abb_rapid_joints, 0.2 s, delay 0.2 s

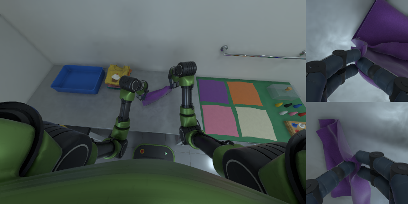R joints -13 18 115 10 -93 168, 564 -90 173, 1 0 -100, -87 -49 -1, 0, tips 0 -11 146, 12 6 147, -12 6 146. L joints -12 2 129 17 -93 159, 469 108 139, 1 0 -100, 78 -63 1, 0, tips 0 9 145, 12 -4 147, -12 -5 147. Torso joints 598. Base. Head 5 62. Camera 98 6 784, 47 4 -88, 9 -100 0
T_ROB_R: MoveAbsJ [-13.0,17.6,114.8,10.4,-92.8,167.6], vmax, fine, tool0;
T_ROB_R: g_MoveTo 0.5;
T_ROB_R: Set_thumb [0.0,-11.3,145.5];
T_ROB_R: Set_index [11.5,6.3,146.6];
T_ROB_R: Set_middle [-11.5,6.2,146.0];
T_ROB_L: MoveAbsJ [-11.8,2.3,128.7,16.7,-93.4,159.5], vmax, fine, tool0;
T_ROB_L: g_MoveTo 0.0;
T_ROB_L: Set_thumb [0.0,9.0,145.2];
T_ROB_L: Set_index [11.5,-3.9,146.6];
T_ROB_L: Set_middle [-11.5,-4.5,146.7];
Set_torso [597.6];
Set_base [0.0,0.0,0.0];
Set_head [5.1,62.0];

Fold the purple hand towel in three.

T_ROB_R: MoveAbsJ [-12.0,17.7,118.6,11.1,-93.3,165.0], vmax, fine, tool0;
T_ROB_R: g_MoveTo 0.0;
T_ROB_R: Set_thumb [0.0,6.7,137.1];
T_ROB_R: Set_index [11.5,-6.8,140.6];
T_ROB_R: Set_middle [-11.5,-5.9,140.8];
T_ROB_L: MoveAbsJ [-10.8,7.3,130.5,18.0,-97.0,157.4], vmax, fine, tool0;
T_ROB_L: Set_thumb [0.0,-7.7,137.0];
T_ROB_L: Set_index [11.5,8.7,140.0];
T_ROB_L: Set_middle [-11.5,8.2,140.6];
Set_base [0.0,-0.3,0.0];
